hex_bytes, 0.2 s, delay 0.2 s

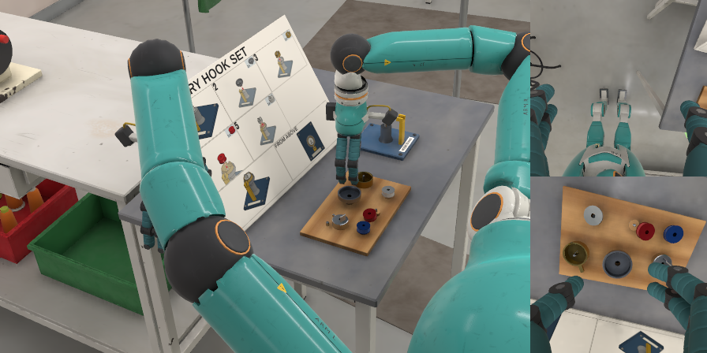R 105 854 1173, 0 100 -2, -25 -1 -97, 67, tips 0 -46 145, 12 38 147, -12 38 147. L -171 688 860, 0 100 0, 42 0 91, 126, tips 0 75 145, 12 -74 147, -12 -74 147. Base. Camera 955, -4 59 80, 100 7 0

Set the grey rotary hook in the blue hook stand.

8008008007F380A7EC90780086F8018007FB8008007FB800800800800800800800000800800800800800800800800800800800800
